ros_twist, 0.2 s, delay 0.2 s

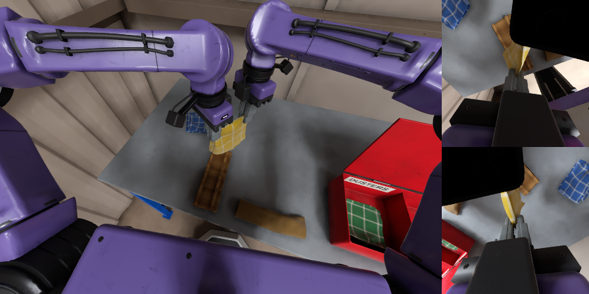R 460 -10 268, -6 6 -100, 70 72 0, 10. L 379 70 269, 3 -3 -100, -70 -72 0, 4. Base. Head 9 56. Camera 121 11 601, 55 8 -83, 15 -99 0

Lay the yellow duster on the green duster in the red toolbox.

right_twist: {linear: {x: 0.000, y: 0.000, z: 0.000}, angular: {x: 0.00, y: 0.00, z: 0.00}}
right_gripper: {position: 0.006}
left_twist: {linear: {x: 0.002, y: -0.001, z: -0.001}, angular: {x: 0.00, y: 0.00, z: -0.02}}
left_gripper: {position: 0.000}
cmd_vel: {linear: {x: 0.000, y: 0.000}, angular: {z: -0.62}}
head: {pan: 0.00, tilt: 0.00}
